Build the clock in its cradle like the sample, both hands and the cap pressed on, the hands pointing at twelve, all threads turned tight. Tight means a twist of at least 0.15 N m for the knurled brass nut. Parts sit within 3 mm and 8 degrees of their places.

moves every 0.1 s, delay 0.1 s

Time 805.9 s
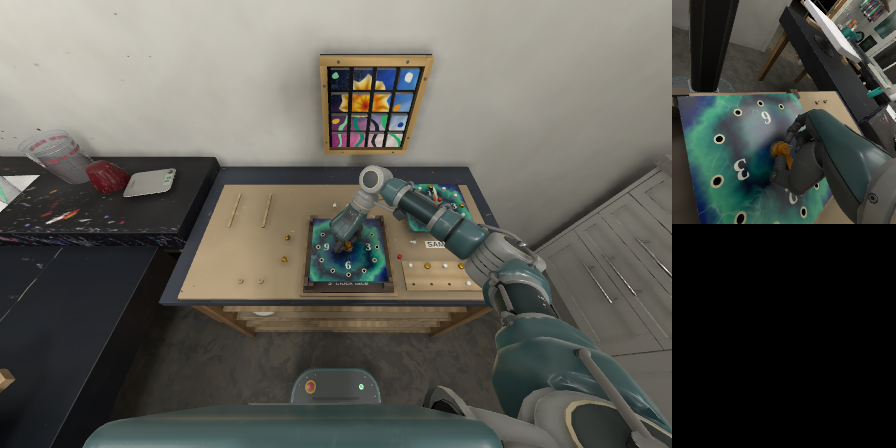C554 R505651339500600500425499434011t519528607i518565609m507545563r490542556l478541551e575599298 E500554

Rt499502499i500497499
R499501499501502500500t500499500i500501500
R499501499501503500500t500498500
R499501499500507499500t500497500i500502500
R499501499500514499500t500497500i500503500
R500500500500526500500t500496500i500504500
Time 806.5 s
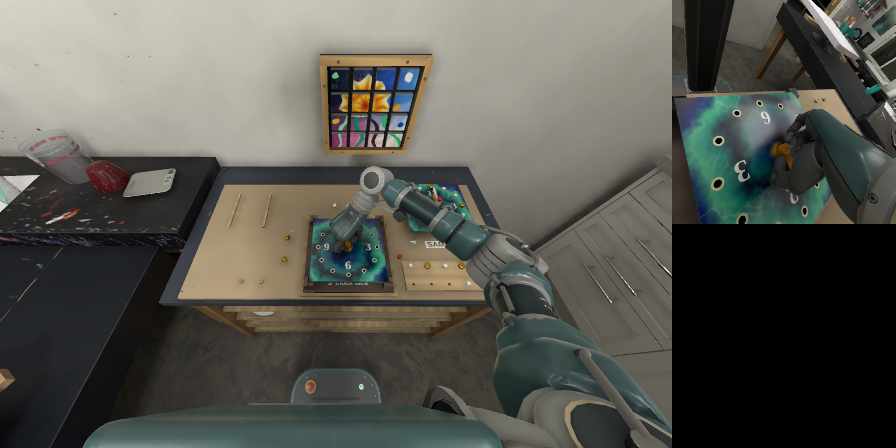C554 R505651339500600500422500438014t519526606i518566609m507545563r490542556l478541551e576599297 E500554

R501499500500537500500
R502499499500543500500t499499500i499502500m500499502r500499502l500500502e529503474
R501499499501543500500t499501500m500499506r500499504
R500499499501543500500t499501500l501498505
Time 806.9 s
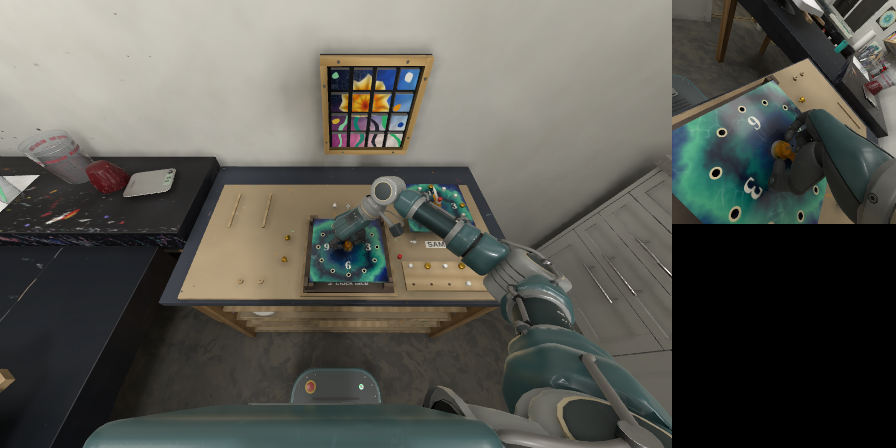C554 R506651339501600500402500479020t519523606i518570609m507545563r490542557l478541552e585601289 E500554

R499499499500542501500t499501500i500500499m500500506r500499506l500499503
R499499498500536501500m500500506l501498504
R499499498500527501500r500499505
R499500499500515500500r500500502l501499503
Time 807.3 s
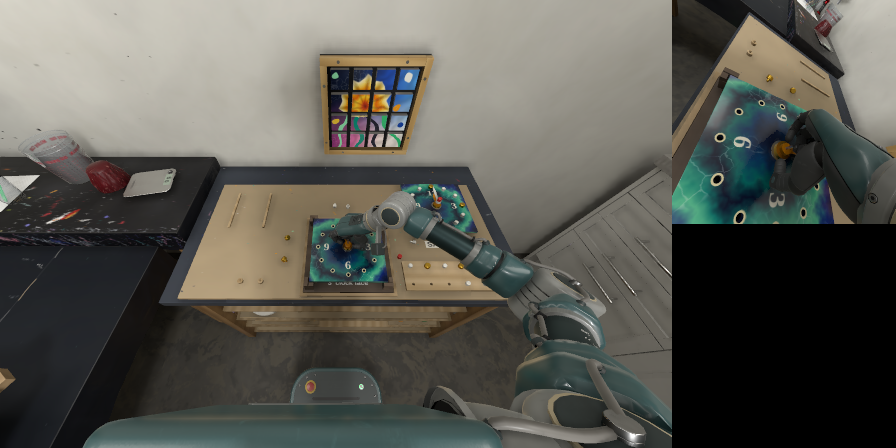C554 R506651340500600500408500540018t517524606i517570608m507544573r490540564l479539557e593603280 E500554

R499500499500506500500r500500501
Rr500500501
hold
hold
